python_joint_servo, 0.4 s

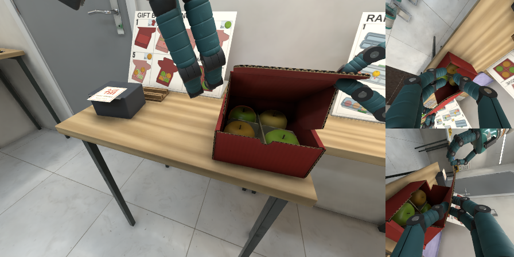R joints 32 60 -31 111 131 -36 -66, 439 -91 206, 22 96 -18, 15 14 98, 0, tips 0 -9 145, 12 9 147, -12 4 146. L joints 74 55 -52 139 -114 94 129, 376 92 205, 36 -17 -92, 78 60 19, 11, tips 0 15 145, 12 -14 146, -12 -14 146. Torso joints 469. Base. Head 20 37. Camera 189 30 273, 75 27 -61, 34 -94 0
right.servo_j([0.557, 1.051, -0.538, 1.943, 2.287, -0.626, -1.156])
right.gripper.move(0.000)
right.move_thumb(0.000, -0.009, 0.145)
right.move_index(0.012, 0.009, 0.147)
right.move_middle(-0.012, 0.004, 0.146)
left.servo_j([1.284, 0.952, -0.911, 2.422, -1.996, 1.642, 2.256])
left.gripper.move(0.011)
left.move_thumb(0.000, 0.015, 0.145)
left.move_index(0.012, -0.014, 0.146)
left.move_middle(-0.012, -0.014, 0.146)
torso.move(0.469)
base.move(0.000, 0.000, 0.000)
head.move(0.350, 0.650)

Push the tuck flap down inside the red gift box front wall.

right.servo_j([0.419, 0.911, -0.431, 1.909, 2.257, -0.670, -1.550])
right.move_thumb(0.000, 0.006, 0.138)
right.move_index(0.012, -0.007, 0.140)
right.move_middle(-0.012, -0.003, 0.143)
left.servo_j([1.330, 0.879, -0.931, 2.394, -1.996, 1.678, 2.299])
left.gripper.move(0.012)
left.move_index(0.012, -0.013, 0.146)
head.move(0.349, 0.648)
